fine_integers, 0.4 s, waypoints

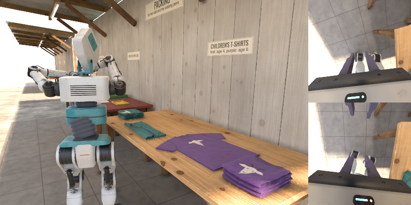R 274 115 163, 6 2 -100, 21 -98 0, 42. L 420 166 162, -7 -2 -100, 21 -98 0, 42. Base. Camera -1531 -240 506, 97 -16 -18, -16 -99 0
27432,11484,16265,-31135,-3345,-1023,4205,41967,16580,16214,31116,3256,-1095,4186,0,0,0

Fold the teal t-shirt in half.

27456,11447,16267,-31134,-3343,-1028,4205,41971,16557,16208,31118,3261,-1138,4186,939,-31,-2250
